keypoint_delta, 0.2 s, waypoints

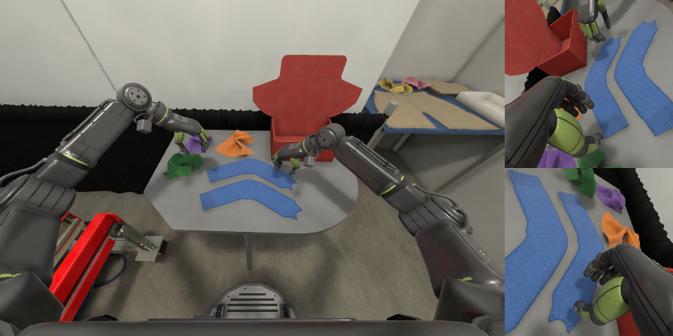R 126 494 432, 0 100 0, -85 0 53, 40, tips 15 20 124, 21 74 126, 4 74 125, -12 75 122, -28 77 109. L -201 398 442, 0 100 -1, -94 0 -33, 40, tips 15 -19 124, 21 -74 126, 4 -75 126, -12 -75 122, -28 -77 109. Base. Head 0 48. Camera 1360, 0 74 67, 100 0 0

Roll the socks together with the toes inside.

R500500500504501498497501503t501500500i500500500m500500500r500500500 L517568518507501500496500496t500499500i500501500m500501500l500501500 B501500500
